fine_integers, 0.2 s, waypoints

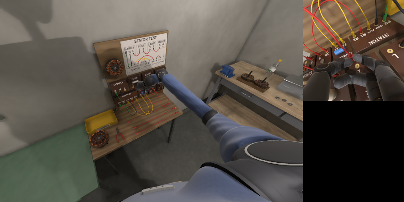R 921 -204 278, 67 12 -73, 21 91 35, 0, tips 0 -14 171, 15 6 172, -15 -25 120. Base. Head -20 45. Camera 134 -34 931, 66 -23 -72, -34 -94 0
92107,-20427,27790,4232,23763,3338,0,0,-1411,17148,1517,645,17212,-1517,-2506,11958,0,0,0,-3424,7920

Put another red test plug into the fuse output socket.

93657,-20709,28621,4029,23707,3507,0,0,66,16291,1517,-1042,16309,-1517,-2530,12001,-2,-1,-3,-3419,7919
